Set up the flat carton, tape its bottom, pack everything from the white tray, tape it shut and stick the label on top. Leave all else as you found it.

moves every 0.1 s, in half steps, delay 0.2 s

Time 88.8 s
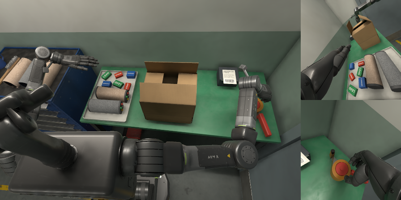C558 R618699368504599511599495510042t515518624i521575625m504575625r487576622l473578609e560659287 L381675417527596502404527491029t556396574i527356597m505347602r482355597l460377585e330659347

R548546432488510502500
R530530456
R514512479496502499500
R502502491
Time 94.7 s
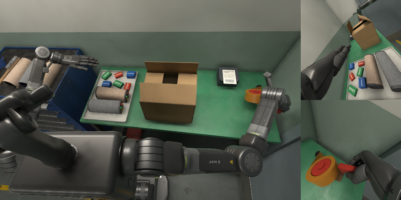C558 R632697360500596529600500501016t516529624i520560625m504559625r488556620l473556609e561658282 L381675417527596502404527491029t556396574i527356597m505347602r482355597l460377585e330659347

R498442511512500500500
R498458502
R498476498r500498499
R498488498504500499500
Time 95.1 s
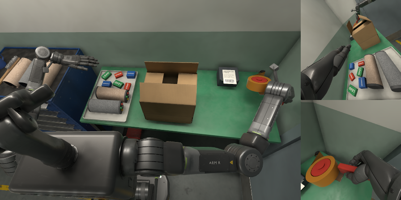C558 R632685367500590543600500501016t516529624i520560625m504560625r488555620l473555609e561657283 L381675417527596502404527491029t556396574i527356597m505347602r482355597l460377585e330659347

hold
R498496498504500501500
hold
hold
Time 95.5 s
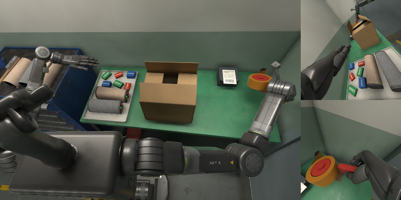C558 R632683367500590543600500501016t515529624i520560625m504560625r488554620l473555609e561657283 L381675417527596502404527491029t556396574i527356597m505347602r482355597l460377585e330659347

Rr502486492l505489495
hold
Rt502538483r501488493l505489494
Rr500490494l504489493
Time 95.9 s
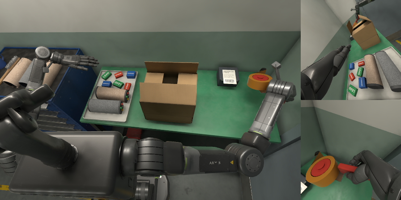C558 R632683367499590544600500501016t515529624i520560625m504559625r488553619l474553608e561657283 L381675417527596502404527491029t556396574i527356597m505347602r482355597l460377585e330659347

Rr500491495l504490493
Rr501494496l504490493
Rr501495497l502493494
Rt505538482i500481492
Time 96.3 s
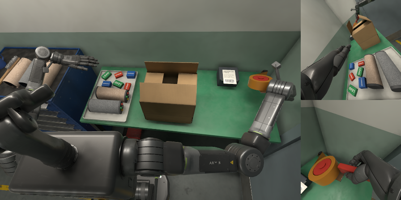C558 R632683367499590544600500501016t516529624i520560625m504559624r489545615l480540600e561657283 L381675417527596502404527491029t556396574i527356597m505347602r482355597l460377585e330659346

hold
hold
R492486501500494500500 L506496497498498500500
R487476507498486498500 L517492495496496503500
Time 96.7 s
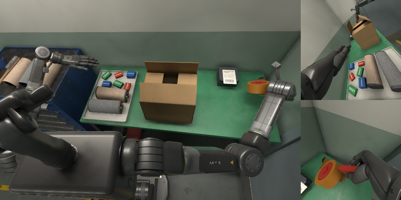C558 R632683367499590544600500501016t514528624i520559625m504560625r490542613l481533595e561657283 L381675417527596502404527491029t556396574i527356597m505347602r482355597l460377585e330659347

R479458516493472497500 L537486493494494503500
R472448524491460498500r500498499 L551482492493492505500
R466438527489452496500e514450510 L564480492491488506500
R464438523489450494500 L566478492491486506500
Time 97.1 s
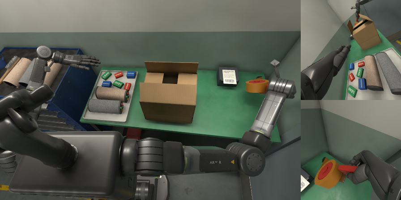C558 R630680368496591541600500510016t514529624i520560625m504560625r490542613l481533594e562655283 L384674417526597501404526488029t556396574i527356597m505347602r482355597l460377585e331659347

R461436520490450492500 L566478492491486506500
R459438518493450493500 L568480491491486506500
R458440516494450491500 L568480491493484505500
R458442514494450491500 L567482489493484505500
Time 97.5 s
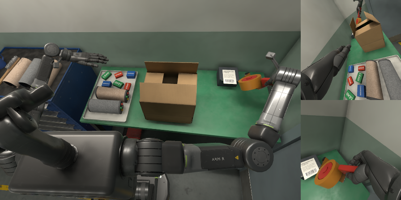C558 R623669373488595529591498542016t514529624i520560625m504560625r490542614l482533594e565645285 L397670415521598496404520478029t556396574i527356597m505347602r482355597l460377585e336659350

R455446511494448489500 L567482489493482505500
R454446507496448489500 L565482488493482505500
R452452503498448488500 L565480488493482505500
R451450501500450488500 L566482485495484505500
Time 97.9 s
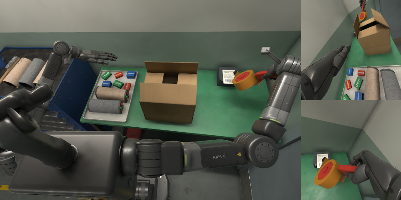C558 R615659376487597519571496571016t514529624i520560625m504560625r490542614l482533594e565639287 L411667414518598493407514467029t556396574i527356597m505347602r482355597l460377585e342657354

R451454501499450486500 L566480485494484503500
R451454499497450486500 L564482484496482503500
R449456498497450486500 L564482484496482503500
R450456495499450486500 L564482484497482505500
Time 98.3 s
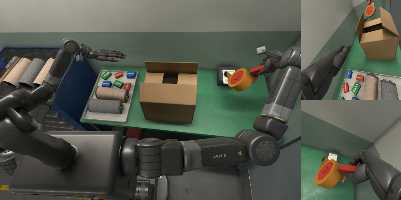C558 R607651377491599513541492591016t515529624i520560625m504560625r490542614l482533594e566637288 L425663411515598490411509456029t556396574i527356597m505347602r482355597l460377585e349655357

R450460495499450486500 L564480484499482504500
R452460495499450486500 L566480481501482504500
R452460493499450486500 L566480481500482502500e546478516
R452460493501450485500 L566480481502482502500
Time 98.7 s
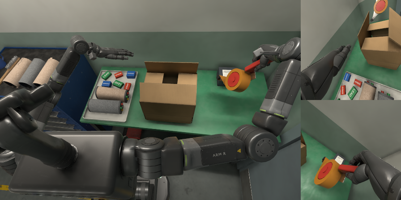C558 R598643377498600509507491599016t515529624i520560625m504560625r490542614l482533594e565636291 L438660408513599490417505444029t556396574i527356597m505347602r482355597l460377585e357653360

R450462493501448485500 L564480484503480504500
R451462491501450485500 L564482482505480503500
R453462491501450485500 L563484480504480501500
R453462491501450484500 L565486477504480501500
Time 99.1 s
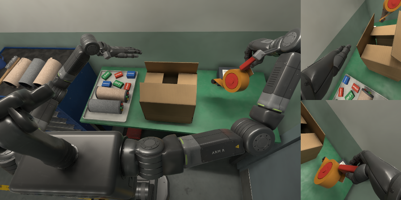C558 R589637376506599509472493596016t515529624i520560625m504560625r490542614l482533594e564636297 L452657405512599492425504434029t556396574i527356597m505347602r482355597l460377585e366649363

R454462493503450483500 L565486477504478501500
R453464491505452483500e499478516 L565490475506478501500
R453466491505452485500e499472506 L564494474506478499500e551468502
R455466488505452483500e500470502 L563498470506478499500e541454502
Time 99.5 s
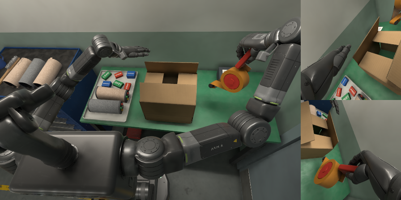C558 R581630375514598514440497580016t515529624i520560625m504560625r490542614l482533594e563634303 L465654402511599496435505424029t556396574i527356597m505347602r482355597l460377585e377645364

R455464490507452482500e499472506 L561500470506478497500e541442502
R453466491507452482500e499472506 L561504468504478497500e544444498
R456468492507452484500e499474506 L557504469503478495500e548442495
R458470492508456486500e500480508 L553504468503480495500e547448491
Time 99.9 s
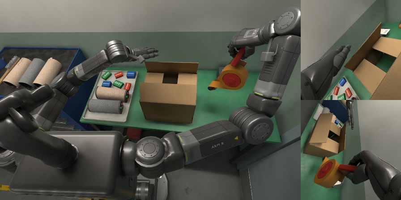C558 R573624374519595523417503556016t515529624i520560625m504560625r490542614l482533594e563629303 L478654397512599502448508415029t556396574i527356597m505347602r482355597l460377585e386637364

R468476492506466489500e498486509 L540504474504486497500e537460491
R477482494505478493500e497490507 L527502481504492497500e529472492
R485488497503488495500e499494504 L511500492
R491492498500496498500e500498502
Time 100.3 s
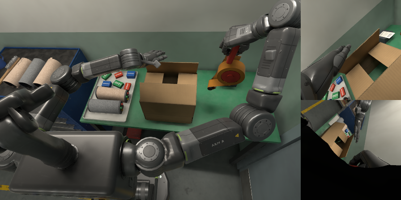C558 R565619374520592534405510530016t516529624i520560625m504560625r490542614l482533594e563625304 L489656392514599506459511409029t556396574i527356597m505347602r482355597l460377585e394627363

hold
hold
hold
L497496496500498500500
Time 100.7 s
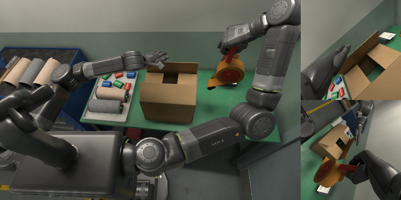C558 R564619374520591535404511525016t516529624i520560625m504560625r490542614l482533594e563625305 L491656391514599507461512409029t556396574i527356597m505347602r482355597l460377585e395625363

hold
R497496494
hold
R495494495500500498500
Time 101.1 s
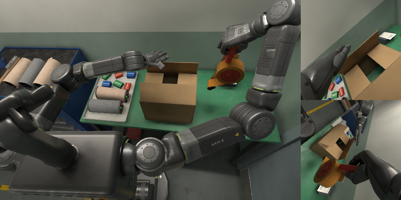C558 R564619374520591535404511525016t516529624i520560625m504560625r490542614l482533594e563625305 L491656391514599507462512408029t556396574i527356597m505347602r482355597l460377585e395625363

L497498496
hold
hold
R498496498498494500500 L497506496
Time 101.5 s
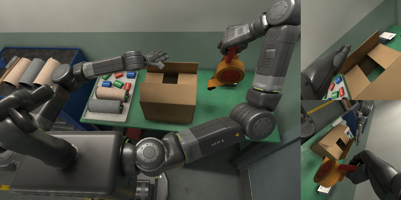C558 R564619373520591535404512525016t516529624i520560625m504560625r490542614l482533594e563625304 L491656391514599507462512408029t556396574i527356597m505347602r482355597l460377585e395625363

R498500500498486502500e499494504 L497518494e500496500
R494518503499478504500 L496536491e498492500
R489540506501476504500 L495546483e496488501
R477566506500482502500 L491544465e496490501
R468580504500492498500 L488536449e496496501
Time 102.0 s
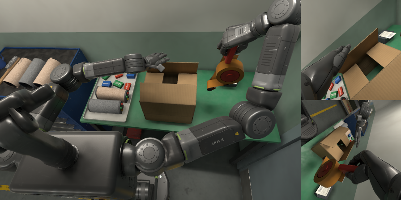C558 R564620374516592536402510517016t516529624i520560625m504560625r490542614l482533594e562624305 L491660390514599507462512408029t556396574i527356597m505347602r482355597l460377585e395625363

R471570497 L488534439l500502502e498508500
R479546496 L491542443504500499500e504530499
R487518498 L497546472520500496500l499502502e508538499
L504546501536500495500i499501502e512548498
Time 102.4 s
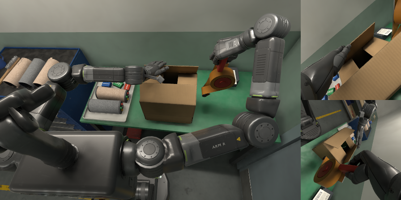C558 R559635376513592537401510509016t516529624i520560625m504560625r490542614l482533594e565629298 L490667382514599508462513409030t556396574i527356596m505347602r482355597l461375583e393624363

L503550507540500494500e513562495
L502556498536502495500l500502502e511576492
L496558480i500504504l500503502e508588486
R498496498 L492568467l500502502e501596484
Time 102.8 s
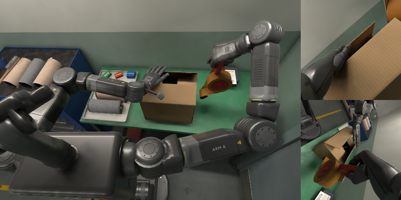C558 R558638375513592537401510509016t516529624i520560625m504560625r490542614l482533594e565630296 L490675381517594529463534414031t555396574i526354594m505347602r482355597l459376584e394632363

L492568467494500501500i501504504r500500501l501502502e498592480
L491564473490500502500l501500500e498580478
L493552483t502502502i500503503l500501501e498562480
L494542489494500503500i500503504l500501501e499546484
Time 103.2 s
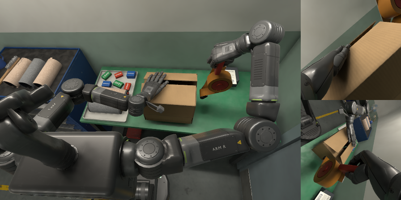C558 R558638375512592537401510509016t516529624i520560625m504560625r490542614l482533594e565629296 L489685376519591537463542417028t554395573i526357597m505347602r482355597l460378585e394649361

L495530495t503503503i500503504l500502503e501538485
L495522497i500503504l500500501e502528487
L496516499t503503503l500501502e502518491
Lm500502503l500502502
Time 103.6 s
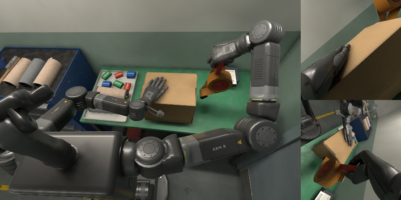C558 R558638376512592537401510509016t516529624i520560625m504560625r490542614l482533594e565629296 L489692374519592535463540416029t554395573i527356596m505345600r482354596l460377584e393658358

Lm500503504r501502502
Lt502502503
Lm499502503r501503503
Lt503502502i499504504r500503504l500502503
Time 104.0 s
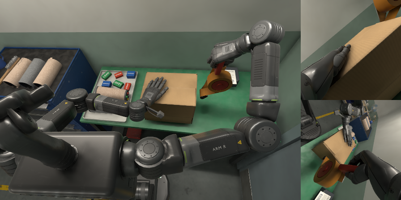C558 R558638375512592537401510509016t516529624i520560625m504560625r490542614l482533594e565629296 L489692374520591536463540416031t555396574i527356596m505345600r482353595l460377585e393660357

Lt502502502r500504504
R498496500 Lt503503502m500503504
Lt503503502m500504504r500504504l500502502
Lt503502501i500504504r500504505l500501501
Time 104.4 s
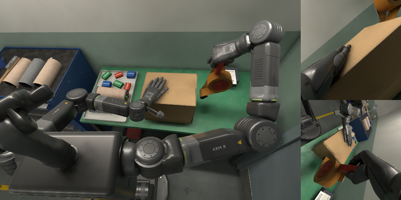C558 R558638375512592537401510509016t516529624i520560625m504560625r490542614l482533594e565629296 L489692374520591536463541416031t555396575i527356596m504345600r482354596l460377585e393660357

Lt502501501r500503504
Lt504502501i499504504m499504504r500504505l500501501
Lt503501501i499504505m499505504
hold
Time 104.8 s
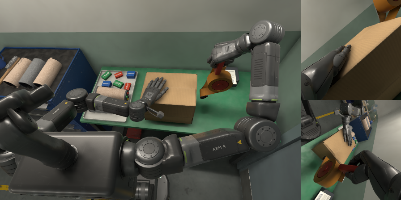C558 R558638376512592537401510509016t516529624i520560625m504560625r490542614l482533594e565629296 L489692374520591536463541417031t556397575i527357597m505346601r482354596l460377586e393660357

R496496501499502504500 Lm499505505
R494496501498502511500 Lt503502500m500502503
R492498500499502518500 L496514499t502501501
R491500498500504522500 Lm500503504r501505505l499501501
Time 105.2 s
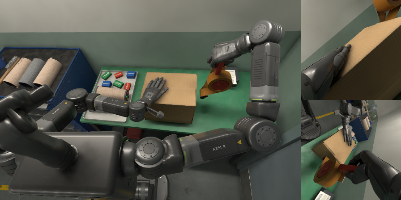C558 R558638376512592537401509510016t516529624i520560625m504560625r490542614l482533594e565629296 L489692374520591536463541417030t556396575i527357597m504347601r482355597l460378586e393660357

R491500498498504523500 Lm500505506
R492498500500504520500 Li499503504
R490496500499502518500
Li500503503
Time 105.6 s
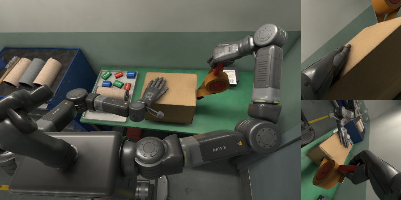C558 R557639375501593536401496512016t515527624i520558625m504559624r490542614l482533594e565630295 L489692374520591536463541417030t556396574i527357597m504346601r482355597l460378586e393660357

R492494501500500508500l501498498 Li499506506r501505506
Ri500486493l502496496 Lt501501501m500505506l501500500
Rl502495495 Li500502502
Rl503495494 Li500502502
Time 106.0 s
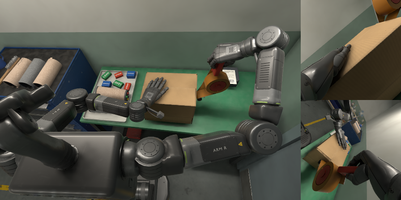C558 R556639375496593536401490513016t513525624i520555624m504558624r490542614l481533595e565630294 L489692374520591536463541417030t556396574i526357598m504346601r482355597l460378586e393660357

Lm501505505
R493496503501500508500l504497495 Lm501504504
R491494508 Lm501505505
R490488514502500510500
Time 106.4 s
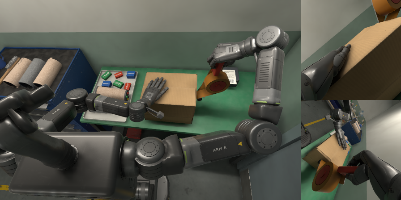C558 R556639375495593536401490513016t513525624i522555624m504558624r490542614l481529592e565630294 L489692374520591536463541417029t556396574i527357597m504346602r482355597l460377585e393660357

R489478518 Li500502502
R491462516 Ll499500500
R489450508
R480446500502504502500
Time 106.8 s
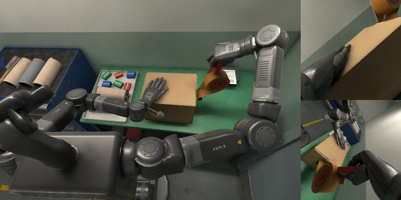C558 R555638378494593536402488513017t513525624i522554623m504558624r490542613l480529591e565630297 L489692374520591536463541417029t556396574i527357597m504346601r482355597l460377585e393660357

R468450494503512493500 Lm500506506
R453458489505518485500
R440464487506520480500
R433474490506516477500 Lt501501502
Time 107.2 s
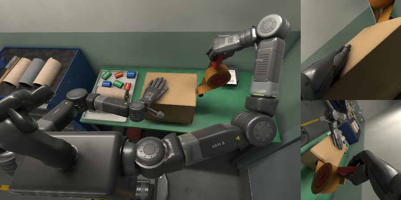C558 R553629378499593536402492516017t513525624i522554623m504558624r490542613l480529591e564629300 L489692374520591536463541417029t556396574i527357597m504346601r483355597l460377585e393660357

R431482499502510477500
R432490509498504480500 Lm500506507r500506505
R435492512499500484500e493490530
R439494510498500490500e492494524
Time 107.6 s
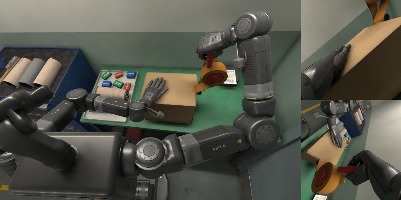C558 R543625376520590538404510527017t513525624i522555623m504558625r490542613l481529591e564628299 L489692374520591536463541417029t556396574i527357597m504347601r483355597l460377585e393660357

R443496509500500498500 Lr500507507l501500500
R454498507
R467502506499500504500 Li500501501
hold
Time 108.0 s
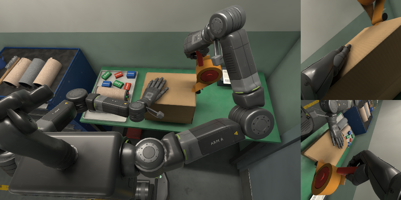C558 R533623378531588537406521527017t512524624i522553623m504557624r490541613l480529591e562626306 L489692374520591536463541417029t556396574i527357597m504347602r482356597l460377585e393660357

Lt499499499
Lm501507507
hold
Li500502502
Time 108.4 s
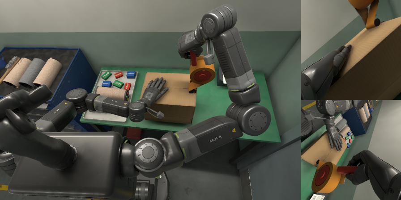C558 R529623378530588537406520527016t513526624i522555623m504559625r490541613l481528590e561626308 L489692374520591537463541417031t556397576i527357597m504346601r482355597l460377585e393660357

L496504501r501506507
L496488501
L492470491489506506500i500502503r501507508
L487450474485516509500i500500501r500504505
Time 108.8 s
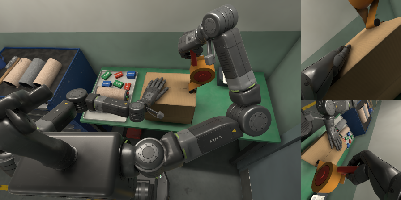C558 R529623378529588537406520527016t513526624i522555623m504559625r490541613l481528590e562626308 L489692374519591537463541417030t556396575i527357597m504347602r482356597l460377585e393660357

L480444457482528514500i500499499m500503503e479462520
R496506501 L473454444481536518500m500496496r500495495e473462519
L470468437479542520500i500499498m499494494r500495494e471454520
L469474433479542520500e472432524
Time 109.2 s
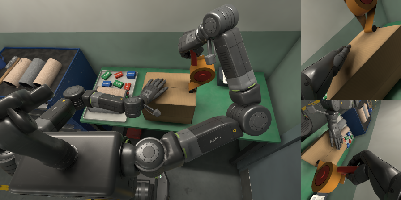C558 R529623378529588537406519527016t513526624i522555623m504559625r490541613l481528590e562626308 L487684369517595527453532418026t556396575i527358599m505353608r483361604l461377585e391655359

L470482437479540518500e475432521
L475496442481536518500m500499499r500499499e482458512
L482514457484528513500
L490530478
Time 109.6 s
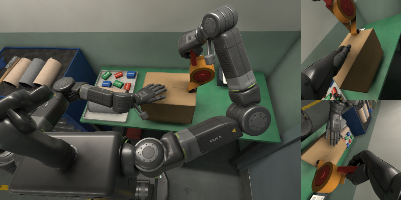C558 R529623378529588537406519527016t513526624i522555623m504559625r490541613l481528590e562626308 L481679356509599511428514432029t556396575i527357597m504347603r483356598l461377585e385644364

L495534493
L498526500
L498518502
Li500501502r500501501
